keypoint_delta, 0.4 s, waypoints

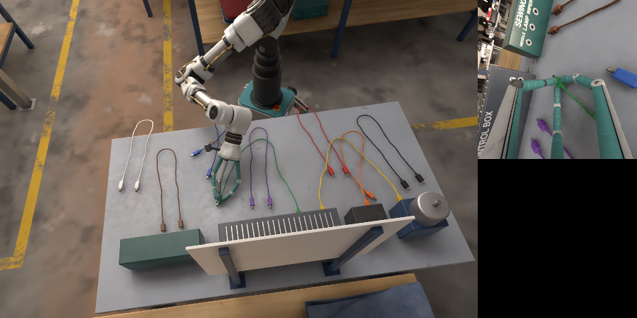R -127 1021 413, -26 59 -77, 20 81 55, 10, tips 0 -7 197, 12 7 199, -12 7 199. Base. Camera 1039, -5 87 49, 100 6 0

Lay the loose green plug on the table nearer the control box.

R501492502498493496501506505t500493501i505504500m495503500 B500500500
